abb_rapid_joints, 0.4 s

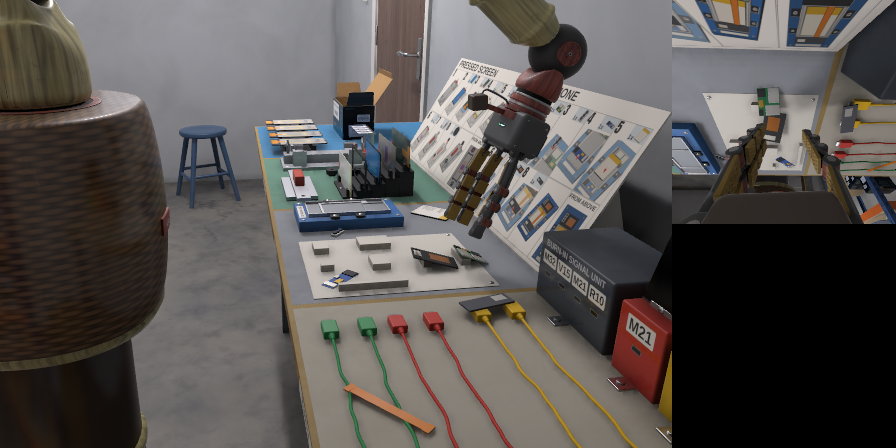R joints 2 60 16 55 -3 73 -7, 683 -29 891, -42 -4 -91, 12 -99 -2, 58. Torso joints 336. Camera 377 -912 1217, 10 93 -35, 99 -10 0
MoveAbsJ [1.5,60.5,16.0,54.6,-2.8,73.0,-7.3], vmax, fine, tool0;
g_MoveTo 58.3;
Set_torso [335.6];

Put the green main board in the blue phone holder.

MoveAbsJ [-0.9,70.4,11.8,44.7,-1.2,77.3,-6.1], vmax, fine, tool0;
